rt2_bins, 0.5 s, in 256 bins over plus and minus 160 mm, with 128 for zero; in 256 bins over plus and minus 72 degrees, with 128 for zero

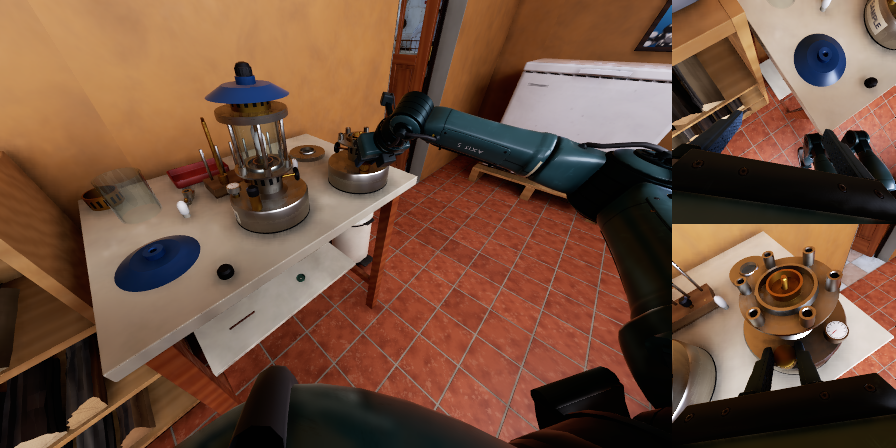R 638 -224 94, 71 10 -69, 14 -99 1, 29. L 320 379 146, 41 -11 -91, -26 -97 0, 110. Base. Camera 112 -20 347, 75 -18 -64, -23 -97 0

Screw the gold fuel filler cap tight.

0 128 128 127 129 129 55 213 128 128 128 128 128 128 0 128 128 128
